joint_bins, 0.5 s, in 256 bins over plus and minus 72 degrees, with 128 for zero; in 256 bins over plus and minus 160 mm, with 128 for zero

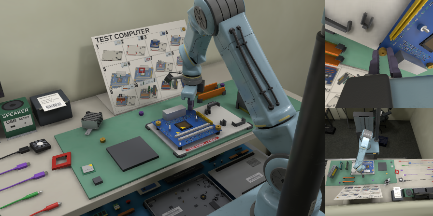R joints -15 33 -31 108 9 53 97, 537 -66 53, 0 0 -100, -65 76 0, 17. Torso joints 464. Base. Camera -257 564 625, 73 -46 -50, -55 -84 -2

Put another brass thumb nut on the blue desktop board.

124 130 121 128 133 130 146 25 128 128 128 128
